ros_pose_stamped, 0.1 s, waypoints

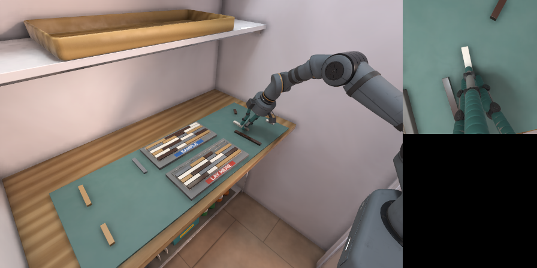R 671 -301 31, 40 -2 -91, 42 -89 20, 18. Camera 256 472 612, 54 -58 -61, -71 -70 4
pose: {position: {x: 0.6712, y: -0.3009, z: 0.0309}, orientation: {x: 0.950, y: 0.232, z: 0.199, w: 0.057}}
gripper: {position: 0.0184}

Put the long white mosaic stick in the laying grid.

pose: {position: {x: 0.6522, y: -0.3001, z: 0.0289}, orientation: {x: 0.949, y: 0.238, z: 0.200, w: 0.054}}
gripper: {position: 0.0356}
